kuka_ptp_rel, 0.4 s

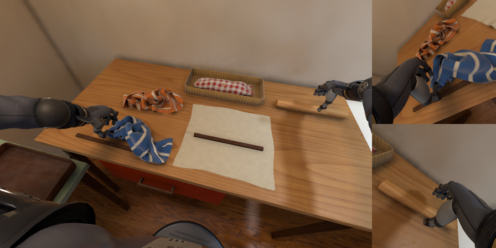R joints 59 35 -35 49 49 -51 -2, 760 -406 923, 16 1 -99, 99 1 16, 69, tips 15 5 125, 21 89 126, 4 89 125, -12 90 122, -27 91 108. L joints 3 110 -34 134 38 -33 73, 391 377 927, 0 1 -100, -100 1 0, 14, tips 17 -26 106, 17 -67 108, 6 -44 74, -10 -40 66, -21 -39 60. Torso joints 703. Base. Head 15 52. Camera 123 18 1408, 60 16 -79, 26 -97 0

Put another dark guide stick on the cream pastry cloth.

R: PTP_REL {A1 -0.02, A2 0.03, A3 0.08, A4 -0.18, A5 0.20, A6 0.10, A7 -0.25}
R: GRIP(69.7)
L: PTP_REL {A1 5.50, A2 1.40, A3 -13.63, A4 -5.02, A5 -8.16, A6 9.74, A7 2.62}
